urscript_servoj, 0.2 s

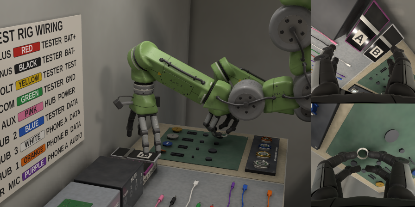R joints -32 -12 38 90 95 161 66, 408 -50 851, 9 -19 -98, 38 92 -14, 21, tips 18 -19 131, 18 18 131, -18 12 128, -18 -13 128. L joints 24 -24 86 53 116 152 -116, 434 357 932, 1 -1 -100, 88 -48 1, 126, tips 18 74 147, 18 -74 147, -18 -74 147, -18 74 147. Torso joints 703. Base. Camera -363 1279 1412, 61 -74 -29, -77 -64 2
servoj([-0.5574, -0.2048, 0.6695, 1.5695, 1.6574, 2.8126, 1.1495]) # right
rq_move(212) # right
set_thumb([0.018, -0.019, 0.131]) # right
set_index([0.018, 0.018, 0.131]) # right
set_middle([-0.018, 0.012, 0.128]) # right
set_ring([-0.018, -0.013, 0.128]) # right
servoj([0.4188, -0.4269, 1.5044, 0.9227, 2.0332, 2.6582, -2.0298]) # left
rq_move(0) # left
set_thumb([0.018, 0.074, 0.147]) # left
set_index([0.018, -0.074, 0.147]) # left
set_middle([-0.018, -0.074, 0.147]) # left
set_ring([-0.018, 0.074, 0.147]) # left
set_torso([0.703])
set_base([0.000, 0.000, 0.0000])

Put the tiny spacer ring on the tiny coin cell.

servoj([-0.4612, -0.3887, 0.7553, 1.6754, 1.7143, 2.8180, 0.9681]) # right
rq_move(241) # right
set_thumb([0.018, -0.015, 0.129]) # right
set_index([0.018, 0.012, 0.128]) # right
servoj([0.4182, -0.4272, 1.5037, 0.9244, 2.0332, 2.6569, -2.0288]) # left
